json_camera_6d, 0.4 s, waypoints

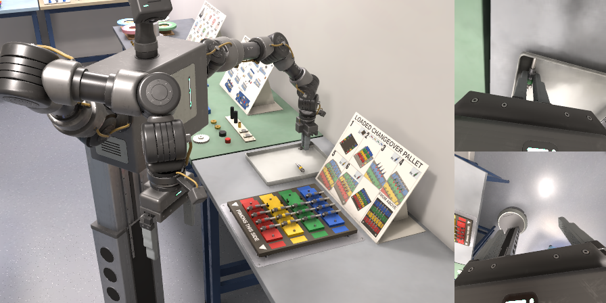R -109 163 1031, 1 87 49, -52 42 -74, 110. L 333 -23 2258, 1 87 49, 36 46 -81, 13. Base. Camera 1107, -1 -87 -49
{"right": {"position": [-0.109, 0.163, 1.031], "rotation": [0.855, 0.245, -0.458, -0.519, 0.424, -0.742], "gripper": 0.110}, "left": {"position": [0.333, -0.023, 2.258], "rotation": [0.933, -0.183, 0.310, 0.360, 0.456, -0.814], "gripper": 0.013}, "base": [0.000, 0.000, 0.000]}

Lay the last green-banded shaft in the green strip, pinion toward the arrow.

{"right": {"position": [-0.109, 0.163, 1.031], "rotation": [0.855, 0.245, -0.458, -0.519, 0.424, -0.742], "gripper": 0.110}, "left": {"position": [0.329, -0.039, 2.245], "rotation": [0.933, -0.185, 0.309, 0.360, 0.456, -0.814], "gripper": 0.007}, "base": [0.000, 0.000, 0.000]}
